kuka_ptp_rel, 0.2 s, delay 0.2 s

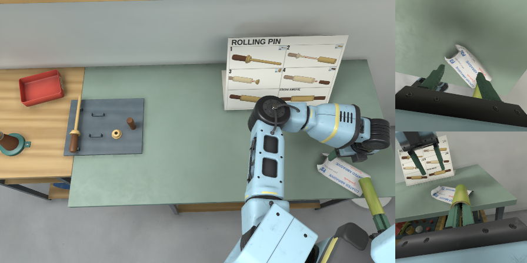R joints 53 44 -94 115 -55 -36 -78, 404 -39 59, 71 68 -19, 69 -72 0, 7. L joints 92 36 -89 99 80 -85 -73, 473 160 115, 0 -1 -100, 69 -73 1, 72. Torso joints 490. Base. Camera -76 362 1097, 29 23 -93, 63 -78 0

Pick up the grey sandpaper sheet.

R: PTP_REL {A1 -1.28, A2 -1.39, A3 -0.79, A4 0.96, A5 0.16, A6 -2.24, A7 -2.01}
R: GRIP(22.0)
L: PTP_REL {A1 -0.22, A2 -0.09, A3 -0.09, A4 -0.21, A5 -0.03, A6 0.12, A7 -0.11}
SET_torso({t1 0.9})
